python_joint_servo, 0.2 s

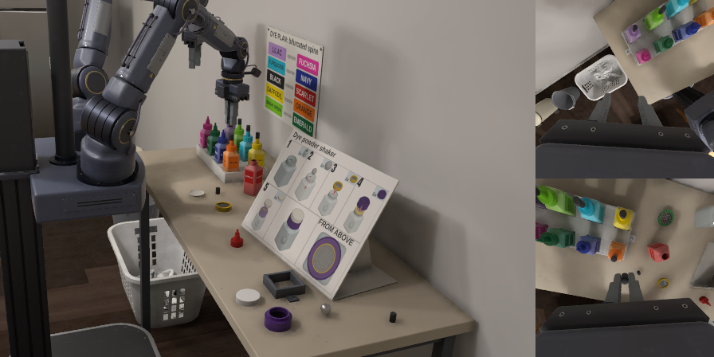R joints -39 45 -10 83 -11 64 19, 469 27 1048, 0 -1 -100, 32 -95 0, 12. L joints 22 18 11 77 -23 82 -44, 464 399 1151, 0 0 -100, -58 -82 0, 49. Torso joints 583. Base. Camera -195 -1739 1582, 39 85 -36, 92 -39 6
right.servo_j([-0.682, 0.781, -0.172, 1.451, -0.200, 1.115, 0.330])
right.gripper.move(0.012)
left.servo_j([0.390, 0.318, 0.198, 1.343, -0.410, 1.427, -0.772])
left.gripper.move(0.049)
torso.move(0.583)
base.move(0.000, 0.000, 0.000)

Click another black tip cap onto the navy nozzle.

right.servo_j([-0.745, 0.923, -0.156, 1.248, -0.167, 1.195, 0.432])
right.gripper.move(0.000)
left.servo_j([0.390, 0.318, 0.199, 1.343, -0.409, 1.428, -0.772])
